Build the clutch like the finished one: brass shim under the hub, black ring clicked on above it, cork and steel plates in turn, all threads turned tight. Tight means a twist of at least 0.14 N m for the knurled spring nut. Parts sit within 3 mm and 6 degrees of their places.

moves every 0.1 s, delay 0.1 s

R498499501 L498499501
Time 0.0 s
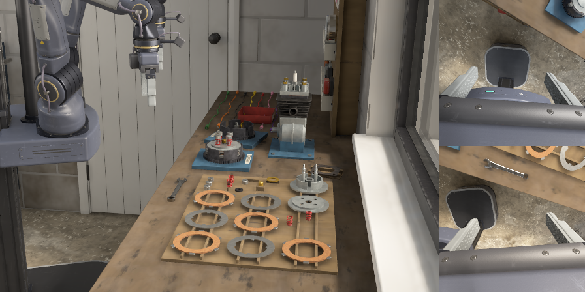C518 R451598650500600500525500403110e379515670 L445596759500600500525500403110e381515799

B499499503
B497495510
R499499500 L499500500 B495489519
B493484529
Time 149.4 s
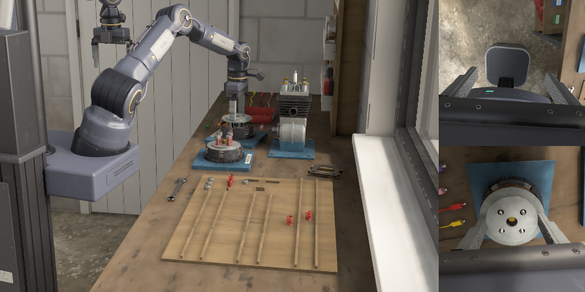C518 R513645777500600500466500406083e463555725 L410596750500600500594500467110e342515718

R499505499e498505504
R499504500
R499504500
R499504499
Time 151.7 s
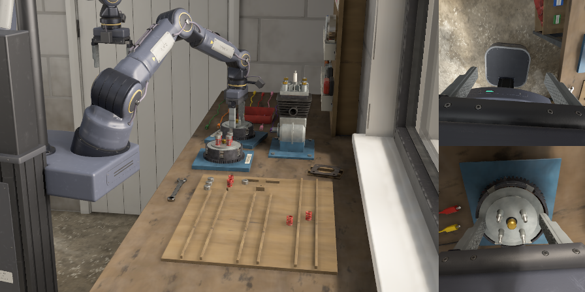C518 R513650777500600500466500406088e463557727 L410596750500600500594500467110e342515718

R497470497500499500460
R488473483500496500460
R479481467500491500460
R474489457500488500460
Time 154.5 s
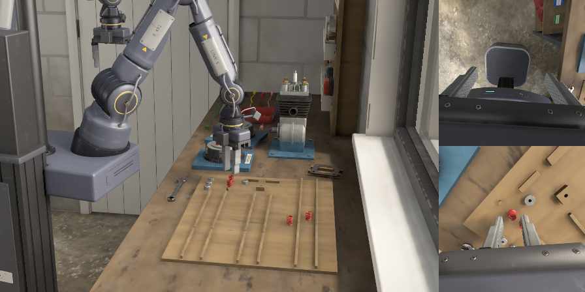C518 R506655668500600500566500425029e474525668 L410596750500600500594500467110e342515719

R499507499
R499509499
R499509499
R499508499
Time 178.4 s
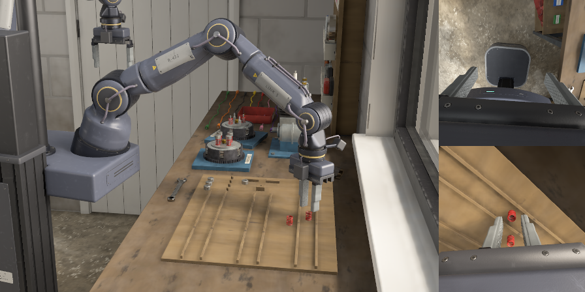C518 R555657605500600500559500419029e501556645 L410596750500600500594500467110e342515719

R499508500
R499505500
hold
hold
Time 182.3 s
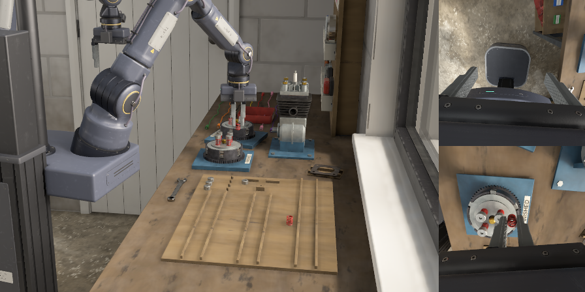C518 R512636726500600500600500504015e471526682 L410596750500600500594500467110e342515719

R491495553500489500500e499513533
R500496553501489500500
R509497552501489500500
R513499550501490500500
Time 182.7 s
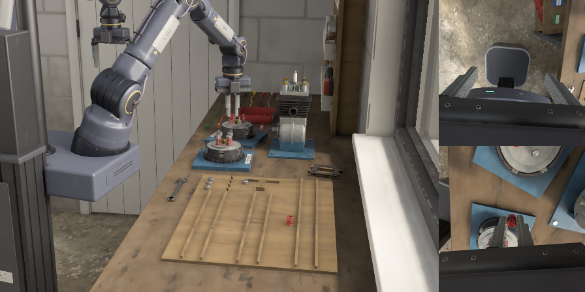C518 R509635748500600500598500521015e471532695 L410596750500600500594500467110e342515719

R513501547500492499500
R510504537500493499500
R507507525501495500500
R504505512
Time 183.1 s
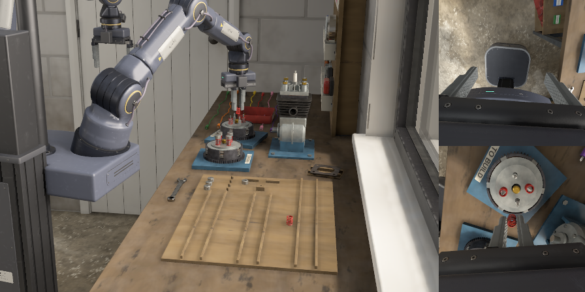C518 R514636768500600499594500533015e475544708 L410596750500600500594500467110e342515718

hold
hold
R499499499500500499500
hold
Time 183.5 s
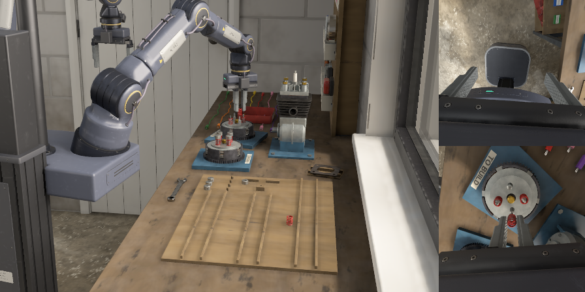C518 R515637771500600500594500535015e476547711 L410596750500600500594500467110e342515718

hold
R499500499
R499501499
R499503499
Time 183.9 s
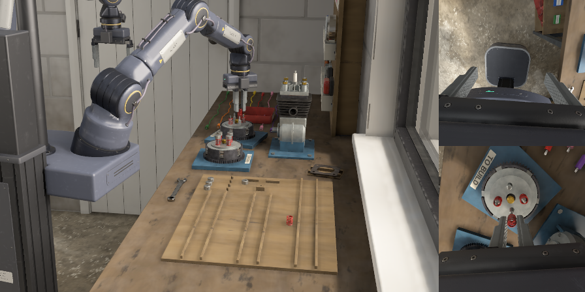C518 R515637771500600500594500535015e475547711 L410596750500600500594500467110e342515718

R499504500
R499505500
R499505499
R499505499
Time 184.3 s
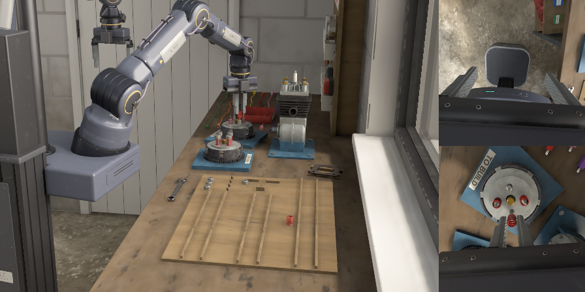C518 R515640771500600500594500535015e476548711 L410596750500600500594500467110e342515718

R499504499
R499504499
R499505499
R498505500
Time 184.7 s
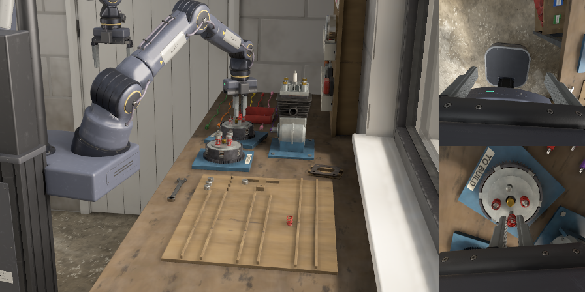C518 R515642771500600500594500535015e476549712 L410596750500600500594500467110e342515718

R498505500
R499505499
R499505499
R499504499
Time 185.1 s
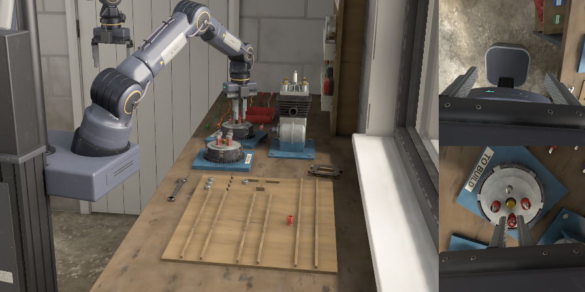C518 R515645771500600500594500535015e477550712 L410596750500600500594500467110e342515718

R499504499
R499503499
hold
R499500500
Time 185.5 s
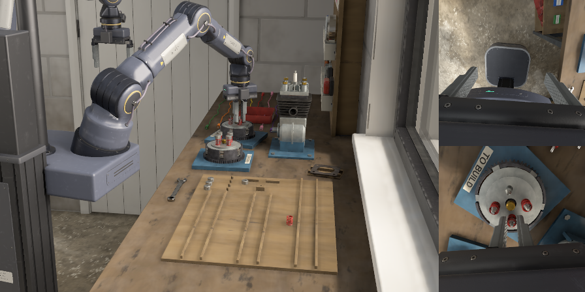C518 R515647771500600500594500535015e477551713 L410596750500600500594500467110e342515718

hold
hold
R499499499500500500510
R499499499500500500507
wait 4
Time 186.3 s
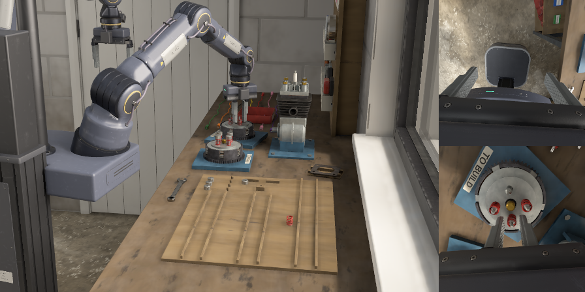C518 R515647771500600500594500535024e477551713 L410596750500600500594500467110e342515719

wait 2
R499495500
R499490500
R498483500
R497479496500500500507
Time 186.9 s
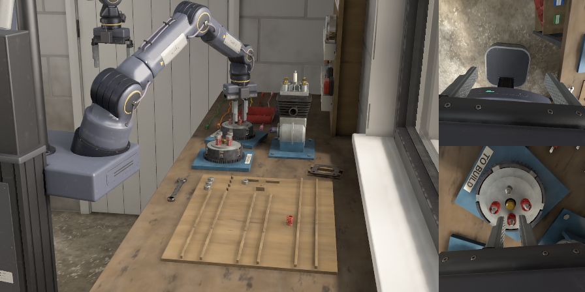C518 R515645771500600500594500535022e477551713 L410596750500600500594500467110e342515718

R493475483
R487475467
R482483455
R481495450
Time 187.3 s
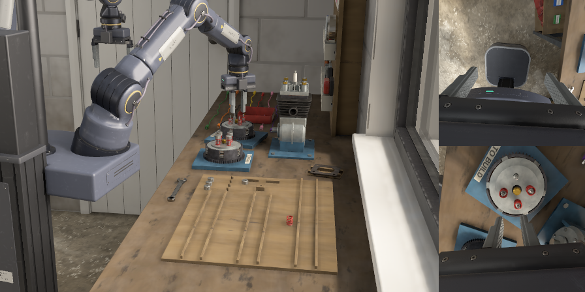C518 R513636764500600500594500535030e474541705 L410596750500600500594500467110e342515718

R487502448
R494504445
R501505444
R506505445
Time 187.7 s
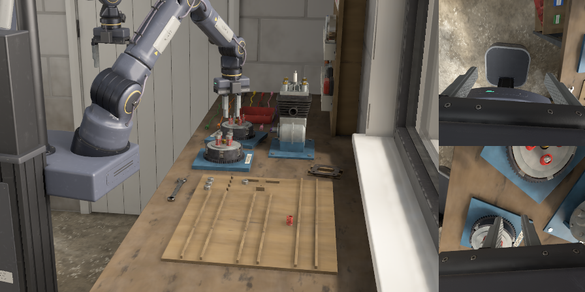C518 R508636742500600500594500535029e472530690 L410596750500600500594500467110e342515719

R509505446
R511504446
R512504446500499500500
R512505445
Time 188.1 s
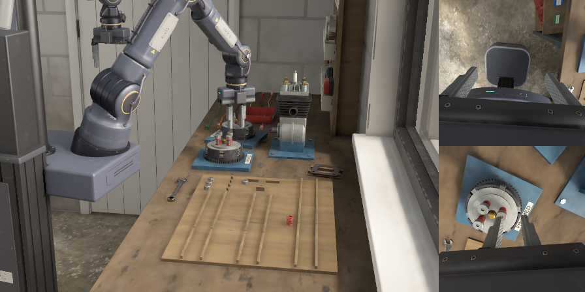C518 R512638720500600500594500535029e472526678 L410596750500600500594500467110e342515719

R512505447
R512505446
R512504446
R512504445
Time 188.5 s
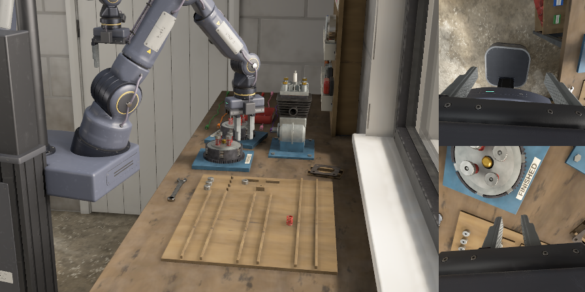C518 R517641697500600501593500536029e472524668 L410596750500600500594500467110e342515719

R512505446
R512505446
R513505446
R513505446
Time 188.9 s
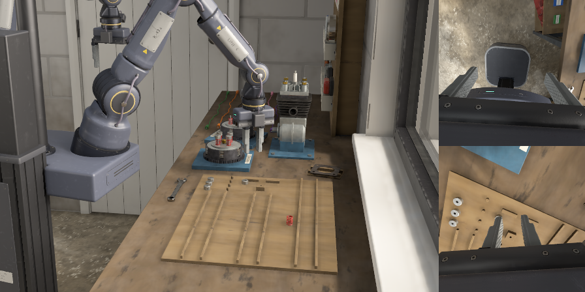C518 R523643674500600501593500536029e474524662 L410596750500600500594500467110e342515719

R512505447
R512505445
R511505447
R512506445
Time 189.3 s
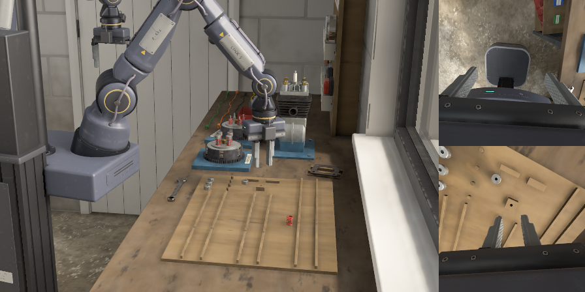C518 R529646651500600501593500536029e478528657 L410596750500600500594500467110e342515719

R512506447499499500500
R512506447
R512506445
R512507447
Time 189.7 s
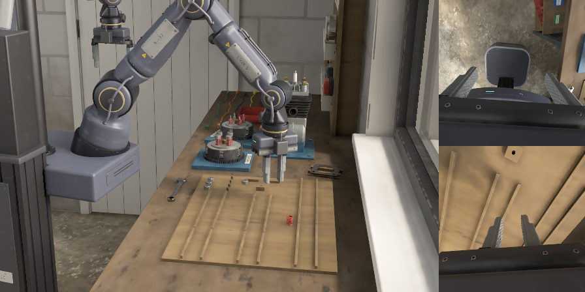C518 R535649628500600500593500537029e485534650 L410596750500600500594500467110e342515719

R512508446500500499500
R511509450e516525480
R508509461
R506509473
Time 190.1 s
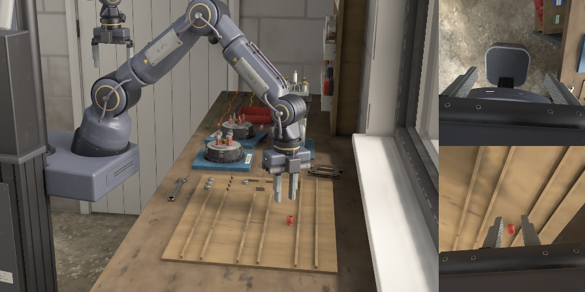C518 R540652606500600500593500537029e491543641 L410596750500600500594500467110e342515719

R502505485
R500501495
R499499500
hold
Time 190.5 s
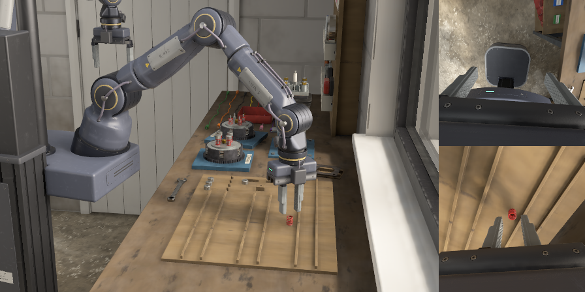C518 R542655598500600500593500537029e494548637 L410596750500600500594500467110e342515719

hold
hold
R499503500
R499507501
R499510501
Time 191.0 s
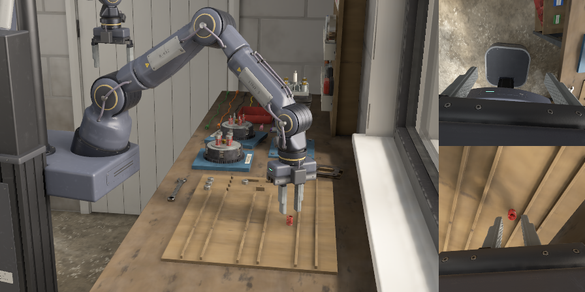C518 R542655598500600500593500537029e494548637 L410596750500600500594500467110e342515719

R499511500
R499508499
R499505500
hold
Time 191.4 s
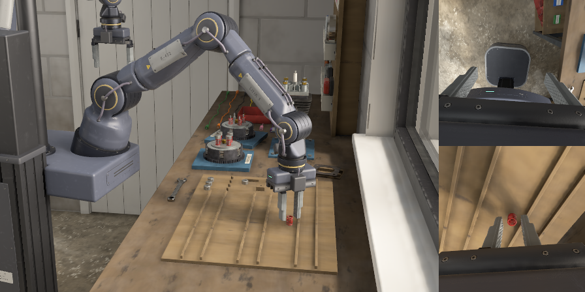C518 R542660598500600500593500537029e495551636 L410596750500600500594500467110e342515719

R499501500
R500500500500500500483
hold
R499499500
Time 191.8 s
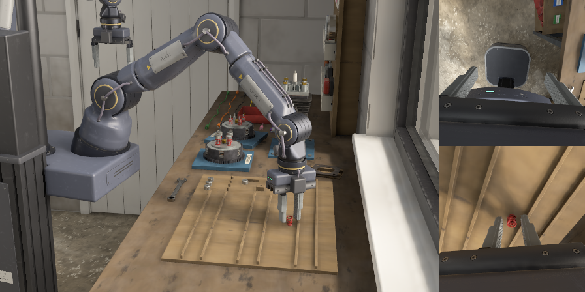C518 R542661598500600500593500537029e495551636 L410596750500600500594500467110e342515719

hold
hold
hold
hold
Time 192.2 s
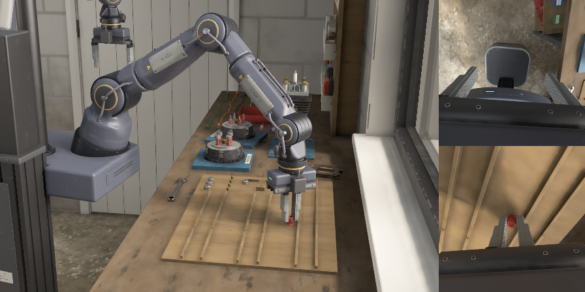C518 R542661598500600500593500537016e495551636 L410596750500600500594500467110e342515719

hold
R499489500
R498480502
R493474517
R489475534
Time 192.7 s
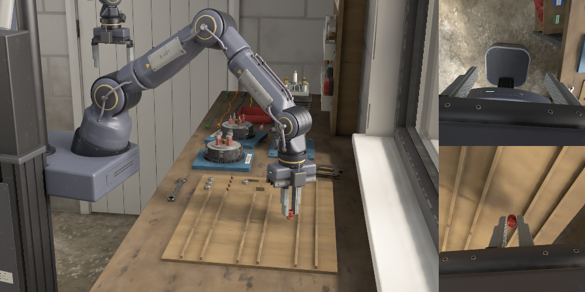C518 R542656599500600500593500537016e494549637 L410596750500600500594500467110e342515719

R486478547
R484485551
R483488552
R483490552
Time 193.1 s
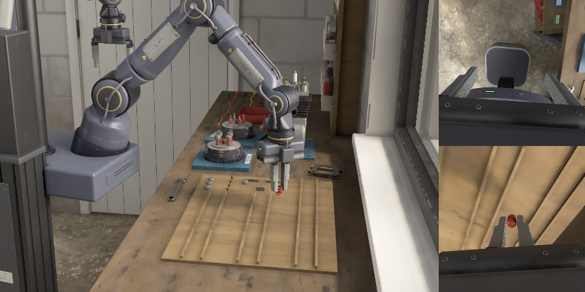C518 R536648619500600500593500537016e487536646 L410596750500600500594500467110e342515719

R484491552
R483491553
R483491554
R483492553
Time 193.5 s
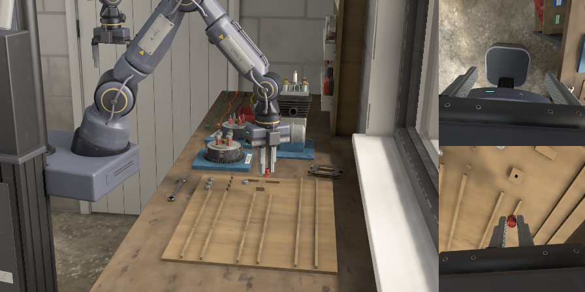C518 R529644642500600500593500537016e478528654 L410596750500600500594500467110e342515719

R483493554
R484493553
R484493552
R483493554
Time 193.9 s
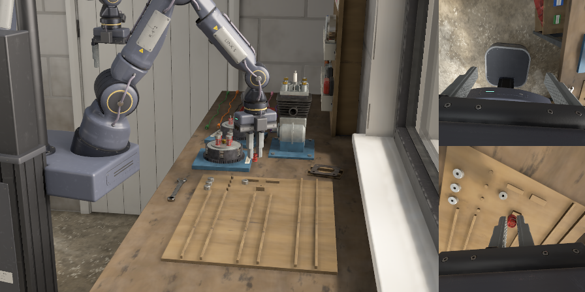C518 R522641665500600500593500537016e472523658 L410596750500600500594500467110e342515719

R483494554
R484494552500501500500
R483494553
R482494554
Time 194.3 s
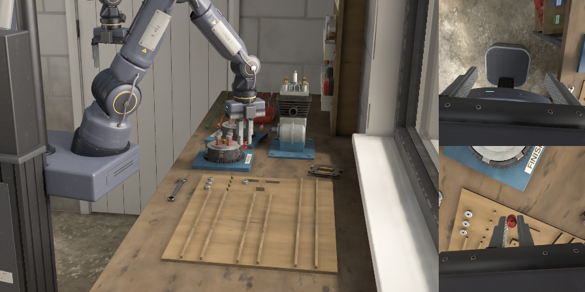C518 R516639688500600499593500536016e470522662 L411596750500600500594500467110e342515719

R483493553
R483493553
R483493554
R483494554
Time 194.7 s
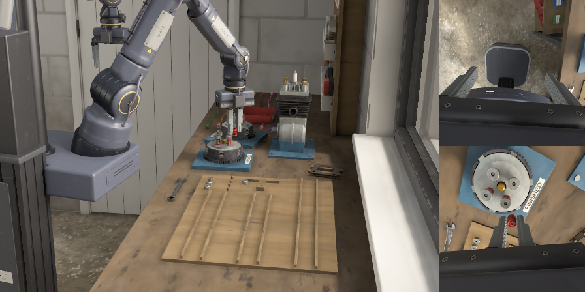C518 R509637711500600499593500536016e470522669 L410596750500600500594500467110e342515719

R485494554
R486494552
R488493554501501500500
R492493555
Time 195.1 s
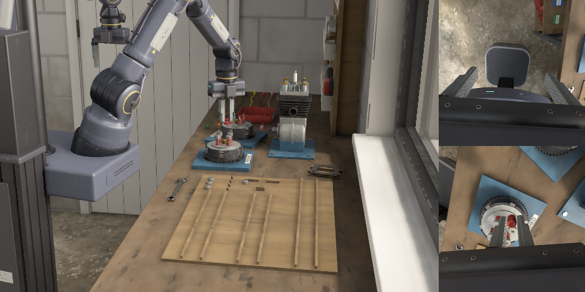C518 R503634734500600499593500536016e471525681 L410596750500600500594500467110e342515719

R500494554
R506494556
R511495555
R514497552
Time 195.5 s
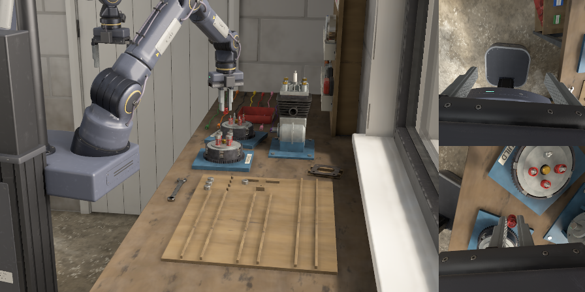C518 R503632757500600500594500535016e472532695 L410596750500600500594500467110e342515719

R515501552
R514505548
R511511536
R507514521
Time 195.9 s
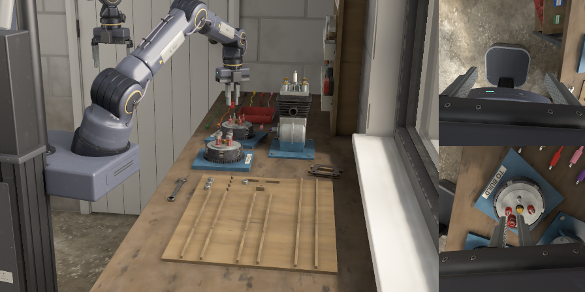C518 R509634779500600499594500535016e474547712 L410596750500600500594500467110e342515718

R503509509
hold
hold
hold
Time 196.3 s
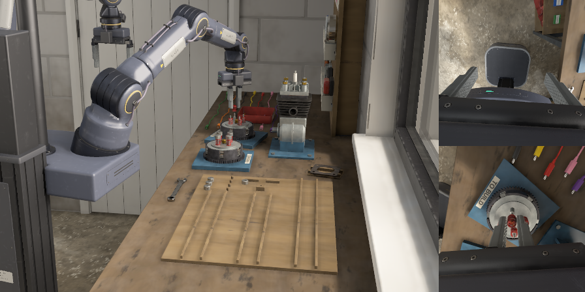C518 R511637783500600500594500535016e475554717 L410596750500600500594500467110e342515718

hold
R499500500
R500502500
R500504499
R499505499
R498505499
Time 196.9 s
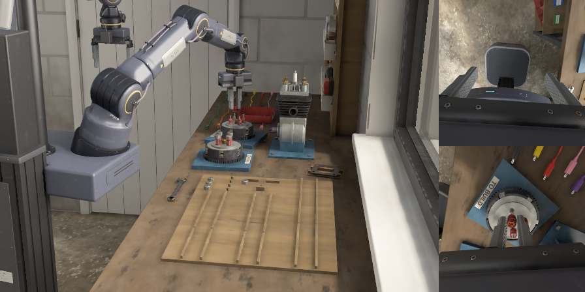C518 R511638783500600500594500535016e475555717 L410596750500600500594500467110e342515718

R499505499
R499505499
R499505499
R499504499
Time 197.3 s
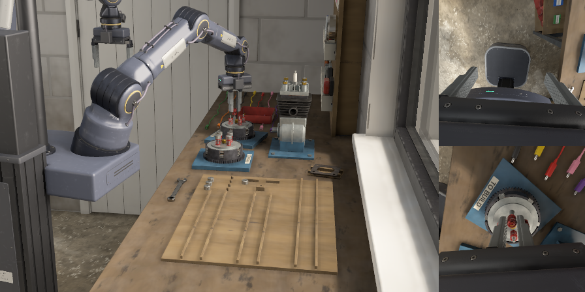C518 R511641783500600500594500535016e476556717 L410596750500600500594500467110e342515718

R499504499
R499505499
R499505499
R499505500
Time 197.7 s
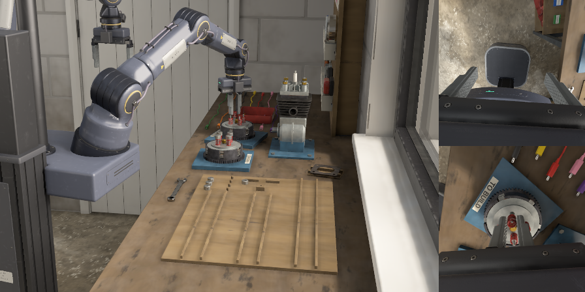C518 R511643783500600500594500535016e476557718 L410596750500600500594500467110e342515718

R499505500
R499504499
R499504499
R499504499
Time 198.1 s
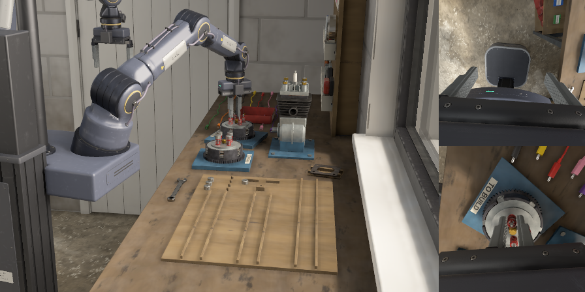C518 R511646783500600500594500535016e476558718 L410596750500600500594500467110e342515718

hold
hold
R499499499500500500510
R499499499500500500506
hold
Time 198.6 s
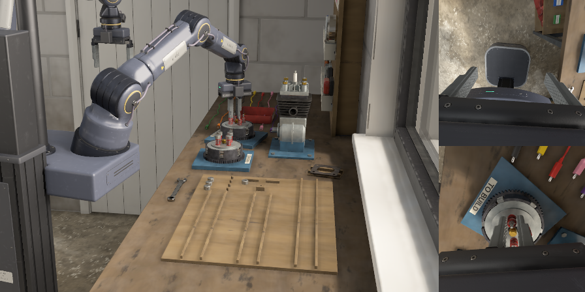C518 R511647783500600500594500535016e476559719 L410596750500600500594500467110e342515718

hold
hold
hold
hold
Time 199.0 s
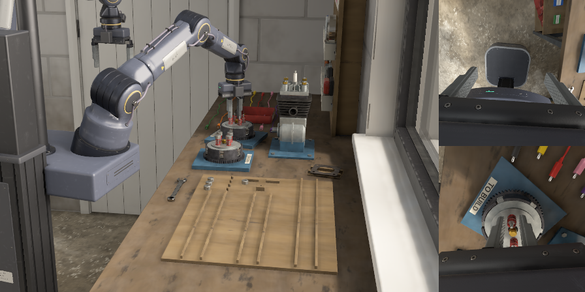C518 R511647783500600500594500535022e476559719 L410596750500600500594500467110e342515718

hold
R499494499
R499489499
R498483500
R498480497500500500507
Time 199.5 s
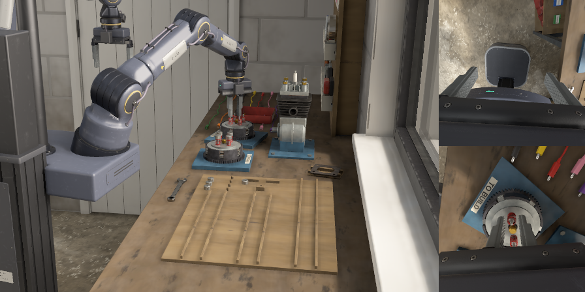C518 R511644783500600500594500535022e476558718 L410596750500600500594500467110e342515718

R496478480500499500500
R492479461
R490486451500498500500
R490493447500498500500
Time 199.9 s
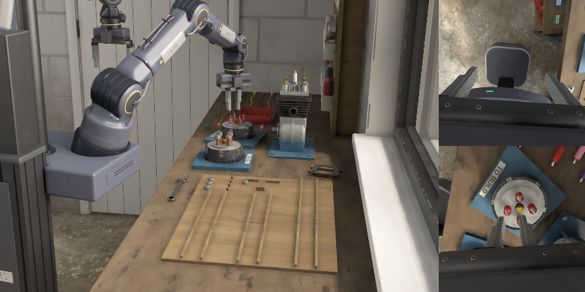C518 R509636772500600500593500536029e475547711 L410596750500600500594500467110e342515718

R490498444500497500500e494469465
R489499445500497500500
R488501446499497500500
R489502445499498500500
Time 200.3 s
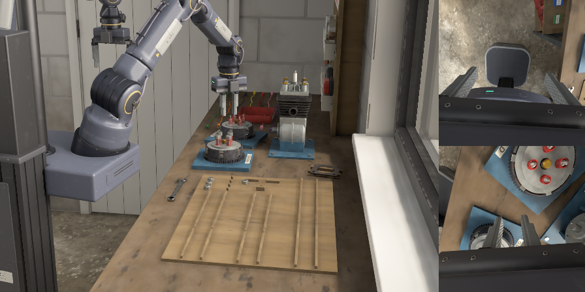C518 R505636749500600501592499540029e473533695 L410596750500600500594500467110e342515719

R490502445499498500500
R490502445500497500500
R489503447500497501500
R489504446500497501500
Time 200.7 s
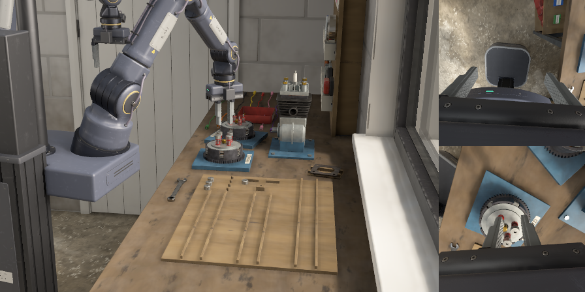C518 R501637726501600501590499544029e470525680 L410596750500600500594500467110e342515719

R490505445499497500500
R490506445499497500500
R489508447500498500500
R489510447500498500500
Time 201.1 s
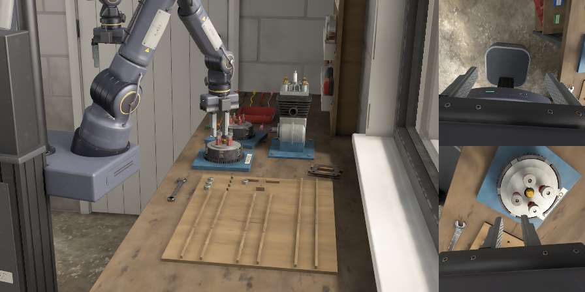C518 R497640703500600500588500547029e466520666 L410596750500600500594500467110e342515719

R490513448499497500500
R490516449
R491522452500498500500
R492527457500498500500
